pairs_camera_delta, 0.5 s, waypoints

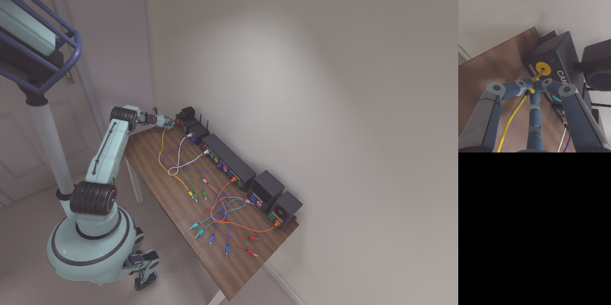R -421 -216 1522, 52 2 86, 85 14 -51, 6, tips 0 -13 145, 5 3 143, -12 8 146. Base. Camera 1889, 18 -67 -72

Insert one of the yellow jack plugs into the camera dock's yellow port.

position x=+16 y=-10 z=+12 rotation rx=+0.1 ry=+0.3 rz=-0.1 grip=-6 thumb thumb_x=-2 thumb_y=+19 thumb_z=-11 index index_x=-4 index_y=-2 index_z=-3 middle middle_x=+20 middle_y=-22 middle_z=-19
